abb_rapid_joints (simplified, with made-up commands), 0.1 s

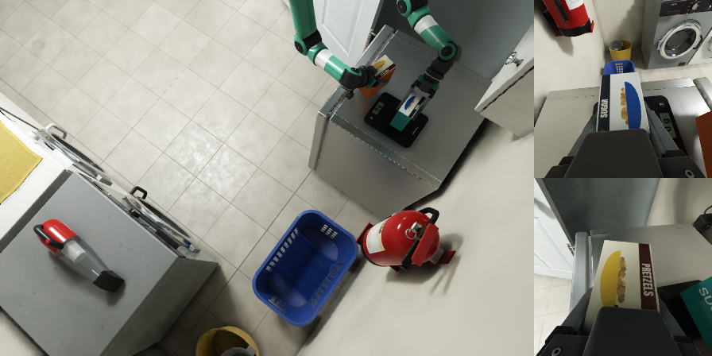R joints -5 8 98 -131 102 102, 293 7 118, -7 74 -67, 100 10 0, 65. L joints -5 31 65 -136 76 112, 483 -3 124, 26 -69 -67, -94 -35 0, 55. Torso joints 554. Base. Camera 745 -704 1377, -25 9 -96, 53 85 -6
T_ROB_R: MoveAbsJ [-5.0,8.4,98.5,-130.7,101.7,102.1], v10, fine, tool0;
T_ROB_R: g_MoveTo 65.4;
T_ROB_L: MoveAbsJ [-4.7,30.9,65.1,-136.4,75.9,111.9], v10, fine, tool0;
T_ROB_L: g_MoveTo 55.2;
Set_torso [553.5];
Set_base [0.0,0.0,0.0];

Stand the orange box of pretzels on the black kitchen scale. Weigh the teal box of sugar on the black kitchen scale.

T_ROB_R: MoveAbsJ [-4.9,8.5,98.5,-130.7,101.7,102.1], v10, fine, tool0;
T_ROB_R: g_MoveTo 62.9;
T_ROB_L: MoveAbsJ [-4.7,31.1,61.8,-135.8,73.6,109.6], v150, fine, tool0;
T_ROB_L: g_MoveTo 53.2;
Set_base [-0.1,-0.1,0.0];
